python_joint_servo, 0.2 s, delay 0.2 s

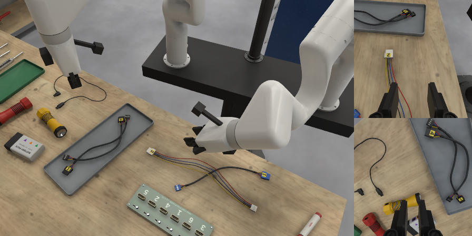R joints -6 11 -6 95 1 75 -151, 580 -441 205, 0 0 -100, 67 75 0, 14. L joints 23 28 0 95 57 60 -110, 570 -49 112, -15 -73 -66, -98 20 0, 38. Camera 1029 89 785, -58 -25 -78, -39 92 0
right.servo_j([-0.110, 0.184, -0.112, 1.650, 0.021, 1.311, -2.639])
right.gripper.move(0.014)
left.servo_j([0.395, 0.495, 0.008, 1.661, 0.997, 1.054, -1.923])
left.gripper.move(0.038)

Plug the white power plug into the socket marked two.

left.servo_j([0.428, 0.762, 0.092, 1.395, 1.098, 0.973, -1.917])
